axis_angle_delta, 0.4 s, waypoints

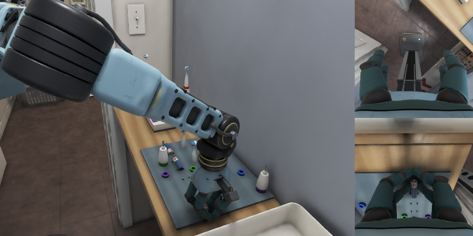R 217 -595 23, -1 -1 -100, -83 56 0, 0, tips 19 -7 130, 19 6 130, -19 14 131, -19 -12 131. L 283 -35 278, 0 0 -100, 0 -100 0, 112, tips 19 66 131, 19 -66 131, -19 -66 131, -19 66 131. Base. Camera -175 -763 494, 73 48 -48, 56 -83 2

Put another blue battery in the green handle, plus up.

right position: 0.6 0.3 3.7; rotation: -0.83 0.54 0.15 3.3; thumb: 0.0 0.3 -0.1; index: 0.0 -0.3 -0.2; middle: 0.0 -0.6 -0.2; ring: 0.0 0.7 -0.2
left rotation: -0.91 -0.40 -0.03 0.1
base: 0.0 0.0 0.0
